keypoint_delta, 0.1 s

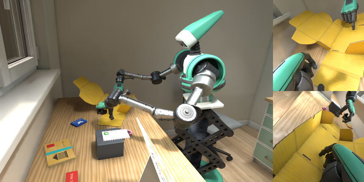R -106 479 1230, 0 100 0, -3 0 -100, 56, tips 11 -1 124, 15 96 125, 6 44 74, -10 40 66, -22 39 59. L -149 444 878, 1 97 23, 71 15 -69, 26, tips 16 -18 108, 16 -74 108, 6 -44 73, -10 -40 65, -21 -39 58. Base. Camera 495, 1 31 95, 100 -5 0

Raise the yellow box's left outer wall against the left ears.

R500512501502500496503501505t504502501i501497501m500500499r499500500l500500500 L499503499496502482503500500t500502499i500497499m500500502r500500501l500500502 B500500500
